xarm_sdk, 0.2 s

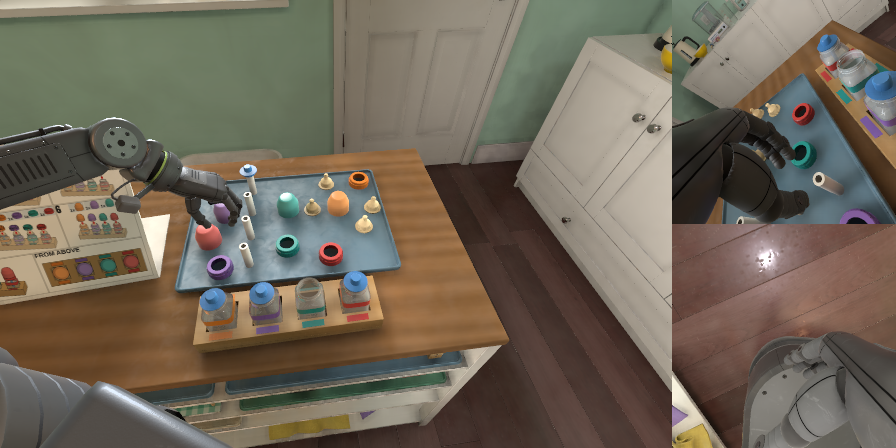R 181 -241 402, 47 68 -56, -40 -40 -83, 81, tips 13 -10 103, 18 89 104, 3 90 105, -11 90 102, -24 88 86. L 421 381 921, 1 -1 -100, -61 79 -1, 29, tips 12 -18 104, 20 -60 105, 5 -60 105, -8 -34 51, -18 -34 47. Base. Head 22 48. Camera 125 31 1366, 62 25 -74, 38 -93 0
right.set_servo_cartesian([181.2, -241.4, 402.0, -124.0, 4.9, -37.8])
right.set_gripper_position(850)
right.move_thumb(12.6, -10.4, 103.3)
right.move_index(17.7, 89.0, 104.3)
right.move_middle(3.3, 89.6, 105.3)
right.move_ring(-10.5, 89.9, 102.2)
right.move_little(-23.7, 87.9, 85.7)
left.set_servo_cartesian([420.9, 381.2, 921.4, -179.3, 0.4, -142.1])
left.set_gripper_position(308)
left.move_thumb(12.2, -18.1, 104.4)
left.move_index(20.0, -59.6, 105.0)
left.move_middle(5.5, -60.2, 105.4)
left.move_ring(-8.1, -34.1, 51.4)
left.move_little(-18.0, -33.5, 47.4)
base.move(0.0, 0.0, 0.0)
head.move(22.1, 48.0)

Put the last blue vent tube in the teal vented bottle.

right.move_thumb(12.5, -10.3, 103.3)
right.move_index(17.8, 89.0, 104.3)
left.set_servo_cartesian([498.1, 415.2, 922.3, -179.6, 1.0, -124.1])
left.set_gripper_position(310)
left.move_thumb(12.3, -17.7, 104.4)
left.move_index(20.0, -59.0, 105.1)
left.move_middle(5.5, -59.7, 105.3)
left.move_ring(-8.2, -34.3, 53.1)
left.move_little(-18.4, -33.9, 48.3)
head.move(22.2, 48.0)
